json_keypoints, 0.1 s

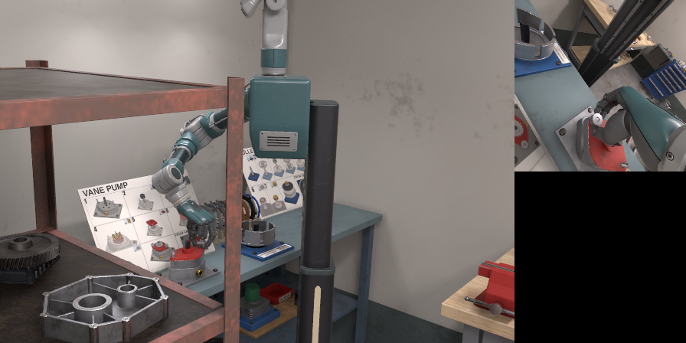R 259 -25 94, 1 -1 -100, -97 24 -1, 18, tips 15 28 124, 24 63 125, 7 60 126, -10 40 61, -20 39 55. Base. Camera 49 1605 706, 3 -97 -23, -100 -3 3
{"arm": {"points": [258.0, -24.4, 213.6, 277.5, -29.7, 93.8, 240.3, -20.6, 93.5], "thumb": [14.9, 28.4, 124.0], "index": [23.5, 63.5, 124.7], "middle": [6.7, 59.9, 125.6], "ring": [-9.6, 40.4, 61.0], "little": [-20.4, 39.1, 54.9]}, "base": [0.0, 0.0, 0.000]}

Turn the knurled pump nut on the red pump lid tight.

{"arm": {"points": [258.2, -26.2, 213.4, 268.5, -33.8, 93.5, 251.1, -18.8, 93.3], "thumb": [15.9, 39.3, 121.0], "index": [22.5, 60.4, 123.7], "middle": [5.9, 52.2, 122.4], "ring": [-9.6, 40.4, 58.0], "little": [-20.4, 39.1, 52.9]}, "base": [-0.2, 0.1, 0.000]}
